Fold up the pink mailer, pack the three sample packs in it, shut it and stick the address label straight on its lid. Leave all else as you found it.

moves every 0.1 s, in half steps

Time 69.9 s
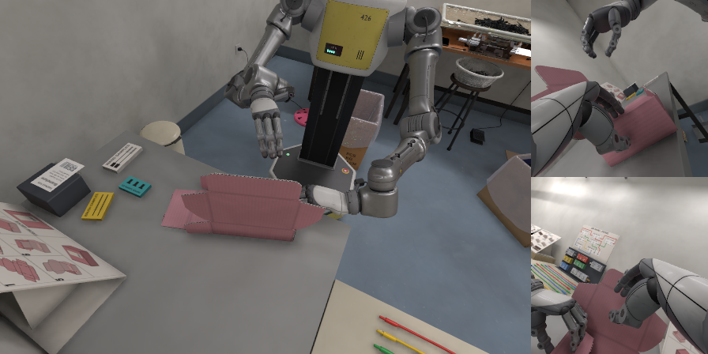C547 R516613376519574435494435424030t515529634i525575635m506576635r489576631e488642497 L533654362437578504578563495044t514479634i525419636m507419636r489418631e637626425

R473548522535490490500t500506499i500496500m500497500e440460515
R473548522535490490500t499496501i500501501m500499501
R475548522535490490500 Li500501499m499504499
R475546522533490491500i500501500
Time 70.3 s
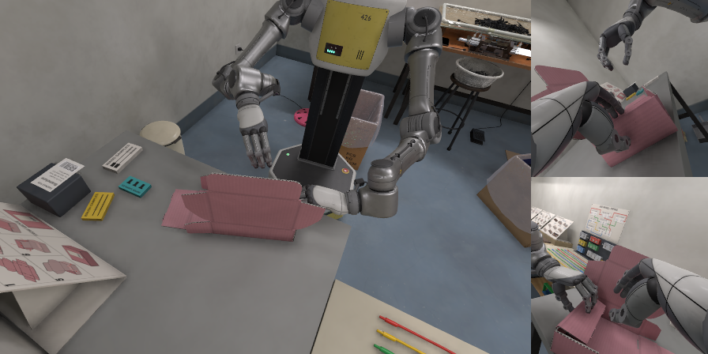C547 R511625381529586458496457410031t515527634i525575636m506575636r489575631e476635500 L532654362437578504578563495044t514480634i525420635m506419635r489418631e637626425

R475548522533490491500t500499500
R473550520535492490500 Lm500503500
R475548520533492491500
R476546519531490491500 Lm500502500
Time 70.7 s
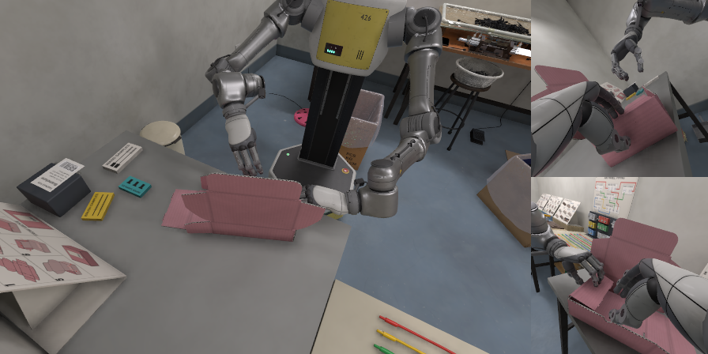C547 R505637386538591482500480402032t515527634i525575635m506575636r489575631e470629502 L533654362437578504578563495044t514480634i525420635m506420635r489418631e637626425

R482536516525492493500 Li500500501
R489524512517496495500 Li500499501
R496510507510498497500
R499502502 Li501499500m500501500
